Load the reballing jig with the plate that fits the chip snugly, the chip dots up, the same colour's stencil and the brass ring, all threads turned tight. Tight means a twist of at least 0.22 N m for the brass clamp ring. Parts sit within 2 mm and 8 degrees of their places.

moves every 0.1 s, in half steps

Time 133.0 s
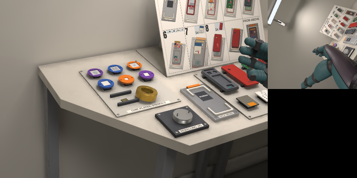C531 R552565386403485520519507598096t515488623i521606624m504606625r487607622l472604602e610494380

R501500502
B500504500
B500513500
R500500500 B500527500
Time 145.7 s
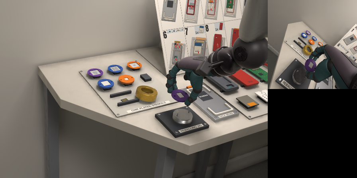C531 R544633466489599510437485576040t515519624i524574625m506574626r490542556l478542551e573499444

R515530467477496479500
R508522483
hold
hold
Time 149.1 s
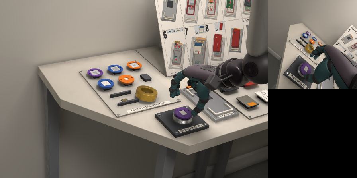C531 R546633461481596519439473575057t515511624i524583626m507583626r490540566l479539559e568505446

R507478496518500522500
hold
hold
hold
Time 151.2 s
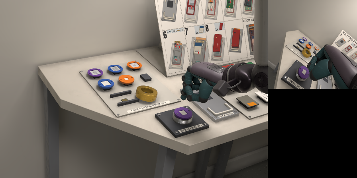C531 R546631461472592526442462572000t526547584i517551626m506544579r490540572l477539564e566510449

Rt495498497m500500495r500500494l500500495
R493496504t499499499
R477488512500498500500t499499499
R450488526503496501500t499499498
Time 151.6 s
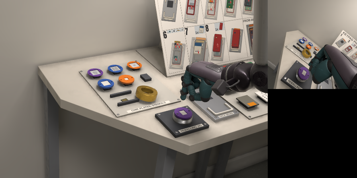C531 R545630462472592526442462572000t522545582i517549625m506544575r490540566l477539559e566509448

R425494542504494502500
R403506553505492504500t499500499
R392518558505490504500
R392532558504488502500
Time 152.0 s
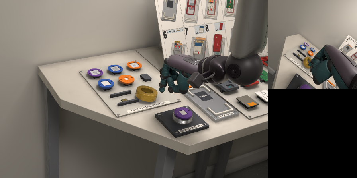C531 R530631470469591527440459569000t521544580i517548625m506544574r490540566l477539559e565508446

R397544555499488498500
R412550548497490495500
R433550537496492493500
R456546525496494493500
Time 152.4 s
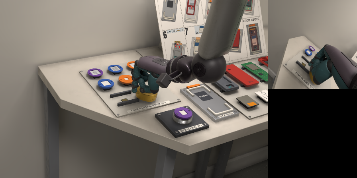C531 R514639478470592524435461565000t521544580i517548625m506544574r490540566l477539559e561515448

R475538513497496495500
R488528507
R497522502
R500514500
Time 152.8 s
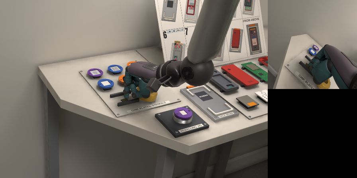C531 R511645480472593522433464565000t521544580i517548625m506544574r490540566l477539559e559520450

hold
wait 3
R503500501
hold
hold
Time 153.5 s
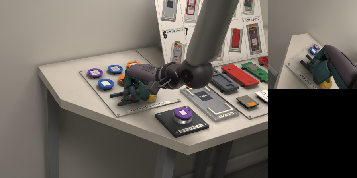C531 R511646480472593522433464565000t521544580i517548625m506544574r490540566l477539559e558521450

R502500499
R499502498
R494502499
R490502499
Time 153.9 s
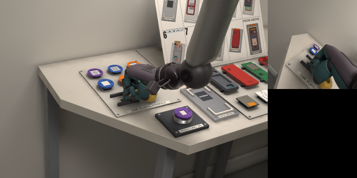C531 R510646480471593523433464565000t521544580i517548625m506544574r490540566l477539559e558521450

R487500498i500499500
R486500500
R486500500
R488500500
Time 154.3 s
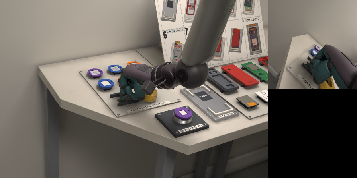C531 R508646480471593522433464565000t521544580i517547624m506544574r490540566l477539559e557521449

hold
hold
Ri500501500
Ri500502501
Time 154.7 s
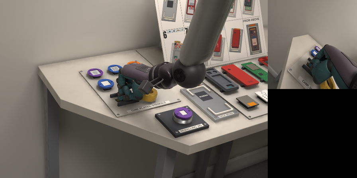C531 R507646480472593522433464565000t521544580i518546624m506544574r490540566l477539559e557522449

hold
R503490498499500498500
R502474499498500497500
R498454501496500493500
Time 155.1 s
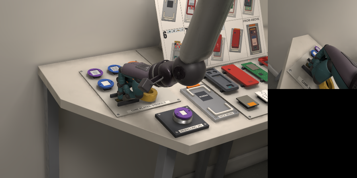C531 R507644480473594522432465565000t521544580i518548624m506544574r490540566l477539559e557520448

R493438504491500489500
R492442503490500487500
R494460501
Ri499500500
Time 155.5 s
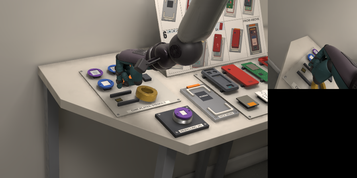C531 R506636480478596517430472566000t521544580i518547624m506544574r490540566l477539559e561510444

hold
hold
hold
Rt500500502i499503501
Rt500499515i498517504
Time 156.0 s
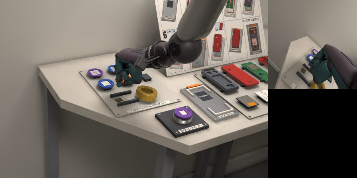C531 R505636480479596517430473566000t521544582i517550625m506544574r490540566l477539559e561510444

Rt497483537i498533504l501500500
Rt495455540i499548499
Rt495449525
Rt497463506i500525495
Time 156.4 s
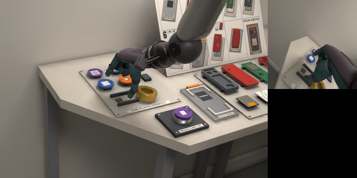C531 R505636480479596517430473566058t515498625i515599626m506544574r490540566l478539559e561510444

Rt499483498l501500500
hold
hold
R504484500t500512501i500489502
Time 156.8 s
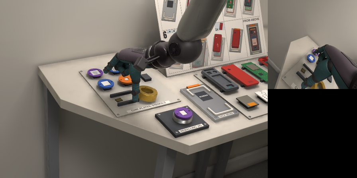C531 R505636480479596517430473566070t515489623i515605624m506544574r490540566l479539559e561510444

R503474498501498502500t500511501
R505472497506486501500t500512500i500487499
R505480497510474501500t500509495i500490492
R505488497514464500500t500511489i500489486
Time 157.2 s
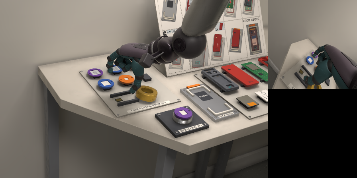C531 R506632480477595518425470559043t515506622i515585620m506544574r490540566l479539559e564507444

R506492499517458501500t501511488i500493492
R507494496517456501500t500505498i500497500m500500498r500501498l500501499
R507494496520456502500t500501496i501498495m500499500r500501500l500501500
R507496496519458500500t499501496i500499498
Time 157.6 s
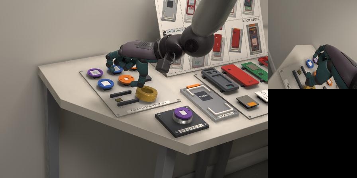C531 R506631480472593522413465535033t516514613i516579612m506543574r490541566l478539559e568508449

R507496496519458500500t500504495i500497499m500500499r500500499l501500499
R507496496521458499500t500499499i500501500m500501500r500499500l501499501
R508498495521458499500t500500501i500498498m500500499r500500499l501500500
R508500495520458497500t500499498i500501496m500500501r500500501l500500501
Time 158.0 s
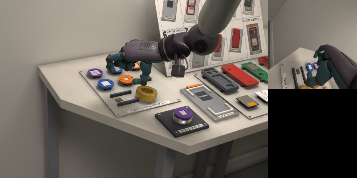C531 R507631479467591526407463510031t515515611i516578611m506544573r490540565l479539559e571509453

R508500495518458496500t500501499i499500500
R507500496519458493500t500500497i500501498
R507502496517458489500t500501500i500498499r500500499
R505502497517458489500t500504500i501495498m500500497r500500497l500500498
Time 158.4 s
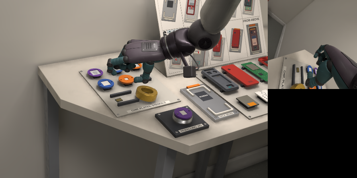C531 R507631478464590527407468483030t515516609i516578609m506544574r490540566l478539559e573510455

R505502497516458488500t500499499i500501499m501500500r501500500l501500500
R505502497518458487500m500500501r500500501
R507504496518458487500l500500501
R507504496518458487500t500499500
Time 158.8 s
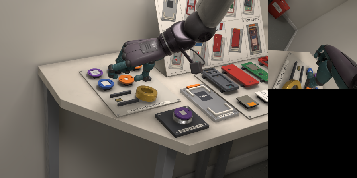C531 R508632478465589527412478458032t515515608i516579608m506544574r490540566l479539559e573509455

R507504496516458488500
R507508496513464490500
R508510495510474494500
hold
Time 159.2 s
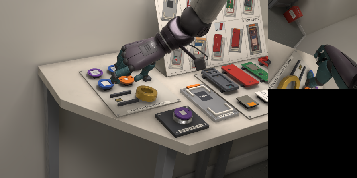C531 R509633477464589527421486441032t515514608i516579608m506544574r490540566l478539560e572510454

R505504497503494498500
hold
R503500498500498500500
hold
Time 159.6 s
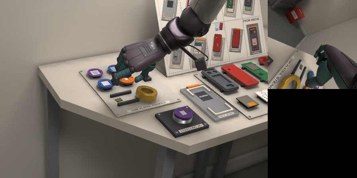C531 R509634477464589527422487439032t515514608i516579608m506544574r490540566l478539560e571510454

hold
hold
R493508504491500489500t502512498i502488499
R484520512483500480500
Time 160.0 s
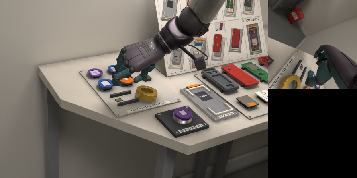C531 R508635477466591525422487439022t516521607i517572608m506544574r490540566l478539560e571511454

R479532515477500470500i501489500
R480538517474500466500t500506500i500495500
R484540512473500465500t499496500i500499499m500500499
R489542512473500465500t499496500i500499500m501500500
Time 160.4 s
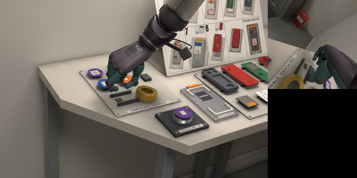C531 R505641479484598511420493440015t517525606i517566607m506544574r490540566l478539560e562518452

R491542508475500468500t501500500i500499500
R494542506480500472500t501503500m500500501
R498536504487500482500t501504500
R500528500t500501499i500498499m499500500
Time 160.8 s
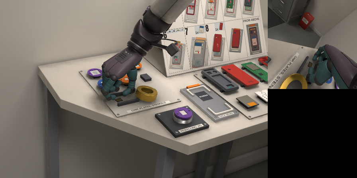C531 R504648480498600500420499441012t517527606i517565608m506543574r490540566l478539560e555529451

Rt500503499i501495499m500500497r500500498l501500498
Rt499500500i500499500m500500499r501500500l501500500
Rt500503499i500498499m500500499r500500499l501500499
Rt500500501i499503501m500500502r500500501l500500501
hold
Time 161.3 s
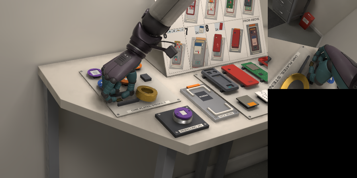C531 R504650480499600499420499441008t517530606i518563607m506543573r490540565l479539559e554531452

Rt500499501
R502500499
R500504500
hold
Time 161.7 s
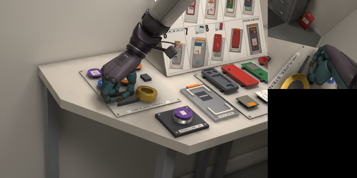C531 R504650480499600499420499441010t517529606i518565608m506543574r490540566l479539559e554531452

hold
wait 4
Rt500505500i500495500
hold
hold
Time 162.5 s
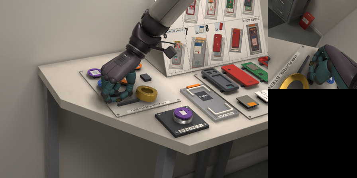C531 R504650480499600499419499441005t517532607i518561608m506543574r490540566l479539559e554532452

Rt500499500i500499500
Rt500500499i500498499m500500499r500500499l500500499
Rt501502498i501496498m500500497r500500497l501500497
Rm500500497
Rt500503499m500500497r500500497l501501497
Rm500500497r500500497
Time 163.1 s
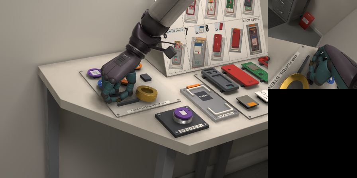C531 R504650480499600499419498441005t518532606i518561607m506543571r490540563l479539556e554532452

Rm500500497r500500497l500500498
Rm500500497r500500497l500500498
hold
R504498500m500500497r500501498l500501498
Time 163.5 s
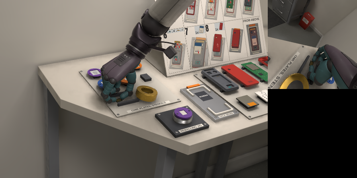C531 R504650480499600499419499441005t518532606i518561607m506543567r490540559l479540553e554532452

R506486499501502502500
R508472497502506503500
R511460495506516510500m500501499r499501499
R518458491511526517500
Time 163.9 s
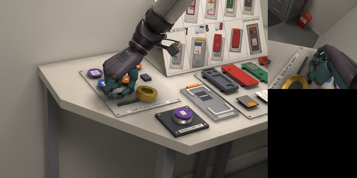C531 R505646480496600501417497445005t518532606i518561607m506544565r490541558l479541552e555527451

R524462490514534522500
R529464486515536524500
R533468484513538525500
R534472483511538526500
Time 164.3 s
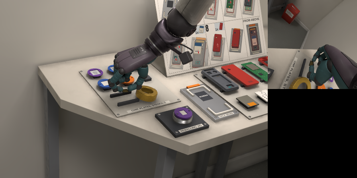C531 R509640478483598511408488463006t518532606i518561607m506544564r490542558l479541552e564516452

R538476481510538527500
R539478480510538527500
R539480480508536528500
R541482482508538528500
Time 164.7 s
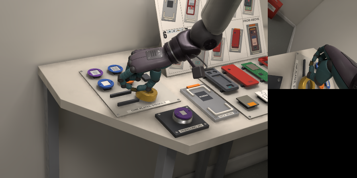C531 R514637475471594520405475482006t518532606i518561607m506544564r490542558l478541552e572511455

R543482485503540524500
R544484484497540518500
R546484483492542514500
R548486482489542512500
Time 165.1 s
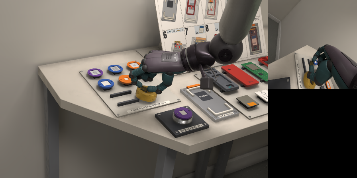C531 R521634473467591526407465505006t518532606i518561607m506544564r490542558l479541552e574510455

R549488481486544511500
R549490481485544510500
R548492479485544510500
R548494479485544510500
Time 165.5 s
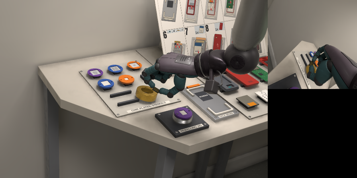C531 R529633470468591526413461531006t518532606i518561607m506544564r490542558l479541552e575509456

R547496480482542504500
R543498482480540498500
R540500485477538493500
R537502484476536489500
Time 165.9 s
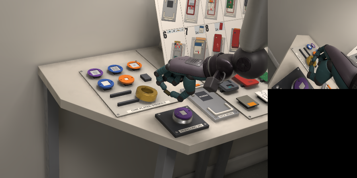C531 R536633467475594522423467554006t518532606i518561607m506544564r490542558l479541552e576507455

R537506484474536485500
R535506485474538485500
R536510487474538485500
R534512486476540484500
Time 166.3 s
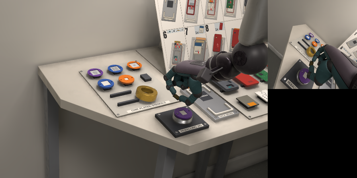C531 R542634464486598512435482574006t518532606i518561607m506544564r490542558l479541552e576503451

R532518487478538483500
R528522488479538482500
R522528491483532484500
R516530495487524487500
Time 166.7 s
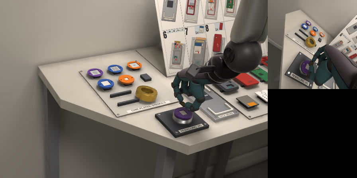C531 R546638462497600503450496587006t518532606i518561607m506544564r490542558l479541552e573501446

R510522496492514491500
hold
hold
hold
hold
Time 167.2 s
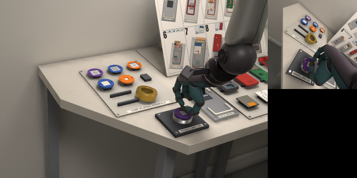C531 R547641462500600500454500589006t518532606i518561607m506544564r490542558l479541552e570502445

R502506499500502500500
R502512499500504500500
R502514499
R502512499
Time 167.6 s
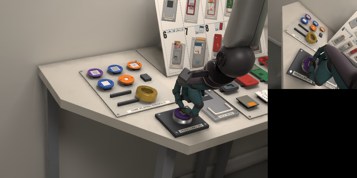C531 R547643462500600500455500590006t518532606i518561607m506544564r490542558l479541552e569503446

hold
hold
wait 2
Rt500501499i500498499
Rt499500500i500499500
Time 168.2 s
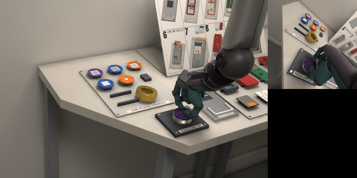C531 R547643462500600500456500590006t518532606i518561607m506544564r490542558l479541552e569505446

Rt500497501i500502500
Ri500503500
Rt500498500m500500502r500500502l500500501
Rm500499505r500500503l500500503
